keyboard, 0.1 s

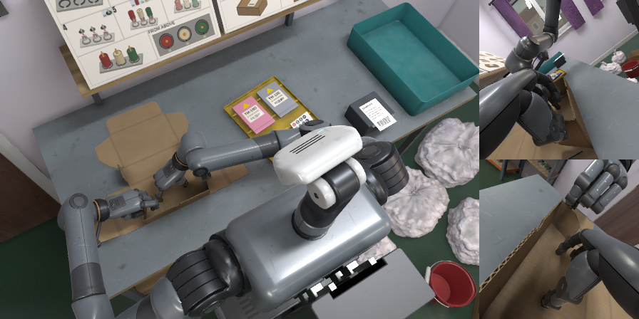R -192 1171 462, -1 100 -1, -88 -1 -47, 51, tips 16 -1 124, 28 91 126, 6 44 73, -13 41 65. L -247 1110 375, 40 90 18, -80 44 -41, 11, tips 17 -28 106, 26 -67 109, 6 -44 75, -13 -40 67. Base. Camera 1189, 2 90 44, 100 -3 0

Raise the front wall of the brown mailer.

L> a3 f3 w5 z5
